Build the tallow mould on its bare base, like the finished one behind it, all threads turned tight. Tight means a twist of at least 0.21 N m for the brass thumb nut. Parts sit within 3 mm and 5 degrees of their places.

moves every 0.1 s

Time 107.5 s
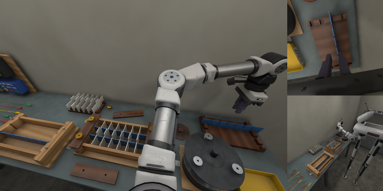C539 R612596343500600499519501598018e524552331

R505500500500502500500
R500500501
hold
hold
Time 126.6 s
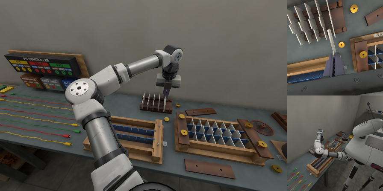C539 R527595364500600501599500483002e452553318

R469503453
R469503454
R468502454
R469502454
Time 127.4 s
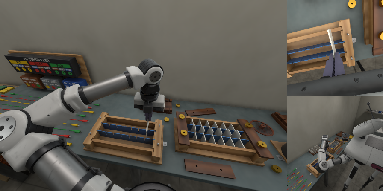C539 R504597329501600501599500484002e425557289

R493501489e495492484
hold
hold
hold
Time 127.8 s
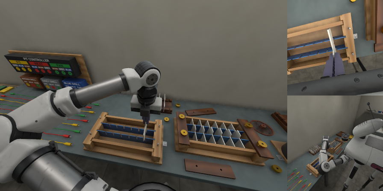C539 R502597327501600500599500483002e424555284

R499510500
R499520500
R500524500
R500521500
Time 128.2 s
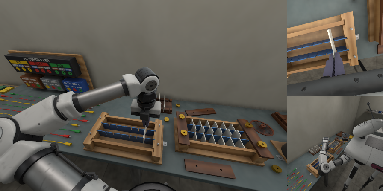C539 R502603327501600500599499484002e423559285

R500515500
R500510500
R500508500
R500508500
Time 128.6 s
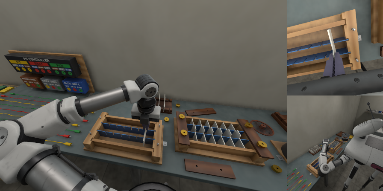C539 R502608327501600500599499484002e423561285

R500509500
R500511500
R500512500
R500512500
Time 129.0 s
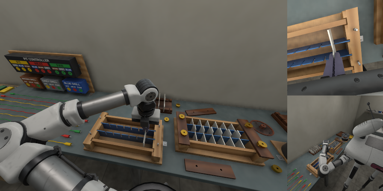C539 R502613327501600500599500484002e422563285

R500512500
R500513500
R500514500
R500515500
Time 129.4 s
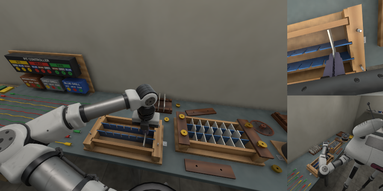C539 R502618327501600500599500484002e422566285

R500510500
hold
hold
R500501500500500500516
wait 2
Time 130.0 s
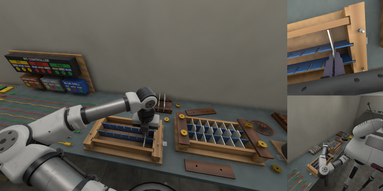C539 R502621327501600500599500484002e422567286

hold
hold
hold
hold
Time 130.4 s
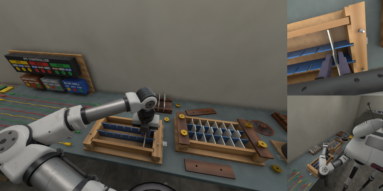C539 R502621327501600500599499484018e422567285

hold
R500490500
R500479501
R501467502
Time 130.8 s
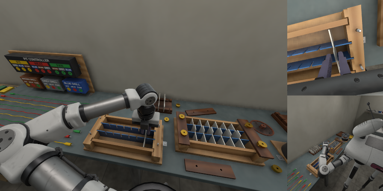C539 R502615327501600501599499484018e422566285

R504464507
R512473522
R520487537
R524498546
